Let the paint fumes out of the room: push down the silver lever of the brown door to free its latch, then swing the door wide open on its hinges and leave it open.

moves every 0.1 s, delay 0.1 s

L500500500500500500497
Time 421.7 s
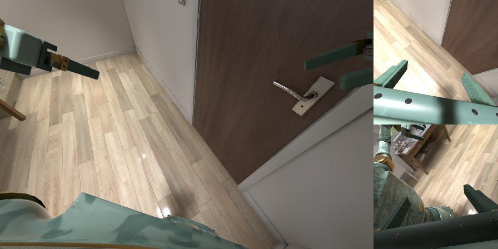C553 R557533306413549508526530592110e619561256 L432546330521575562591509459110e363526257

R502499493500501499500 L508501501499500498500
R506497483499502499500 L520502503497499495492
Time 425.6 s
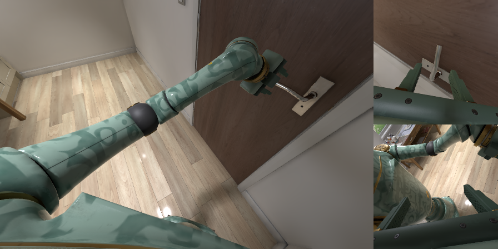C553 R567530279420557515539531587110e629559236 L574569346580552529545415526056e468573312

L507504503500500500497
L515509507
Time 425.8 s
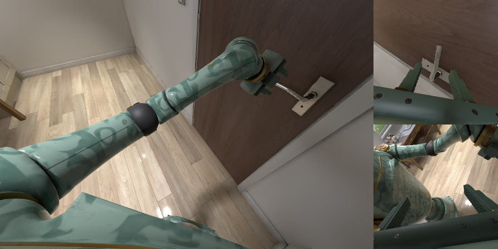C553 R567530279420557515539531587110e629559236 L574569346580552529545415526056e468573312

L522513510
L524515511500500500493
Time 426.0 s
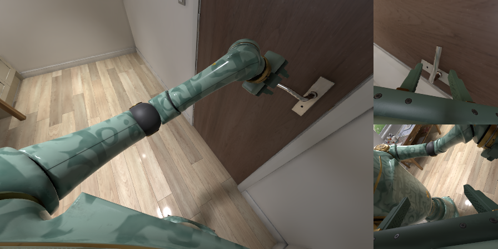C553 R567530279420558515539531587110e629559236 L577571348580552529545415526053e470572311

L523515510
L520513507
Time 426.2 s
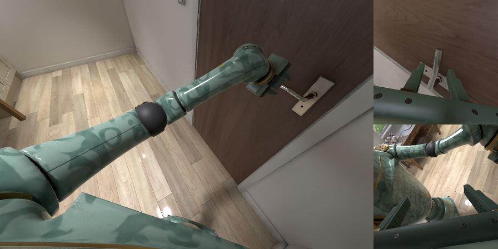C553 R567530279420558515539531587110e629559236 L582574351580552529545415526046e475570310

L514510505
L509506503
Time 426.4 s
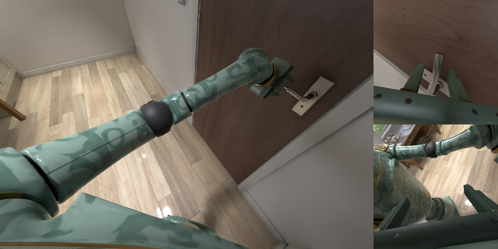C553 R567530279420558515539531587110e629559236 L587577352580552529545415526046e479568308

L505502502
L501500500500499500497
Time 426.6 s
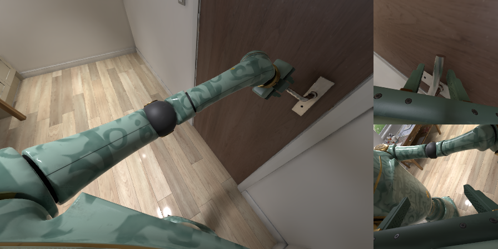C553 R567530279420558515539531587110e629559236 L589578353580552529545415526046e481567307

L500500499500500500497
hold
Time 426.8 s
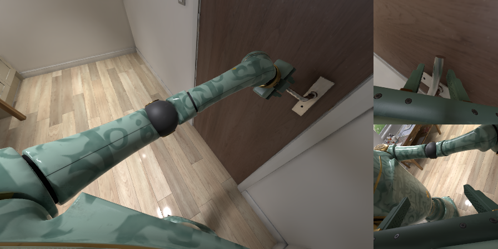C553 R567530279420557515539531587110e629559236 L590579353580552530545415526046e482566307

L500499500500500500460
L499499500500500500460
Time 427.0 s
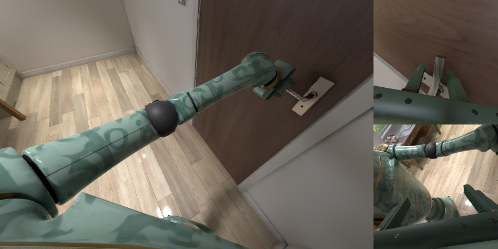C553 R567530279420557515539531587110e629559236 L590579353580552529545415526043e482566307

L499501499500500500484
hold
